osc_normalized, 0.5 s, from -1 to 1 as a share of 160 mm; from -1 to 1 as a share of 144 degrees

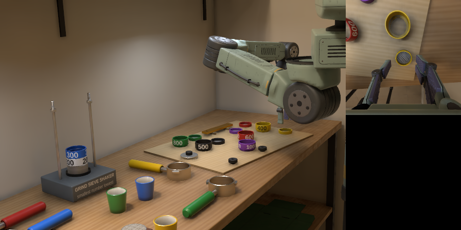R 297 -525 68, 1 1 -100, -44 -90 -1, 61. Base. Camera 279 1260 509, 24 -94 -23, -97 -23 -5

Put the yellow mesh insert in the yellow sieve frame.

[-0.006, 0.002, -0.085, 0.000, 0.000, 0.000, -0.01, 0.000, 0.000, 0.000]
